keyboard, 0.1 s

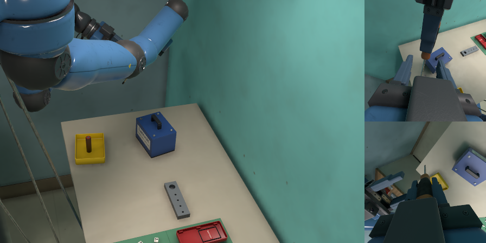R -70 772 1276, -46 87 17, 81 49 -32, 30. L -129 770 1289, 82 56 -10, -19 10 -98, 55. Base. Camera 1076, 5 63 78, 100 -9 0

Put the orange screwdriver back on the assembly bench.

R> a1 r1 i2 q3 x30 L> d5 f4
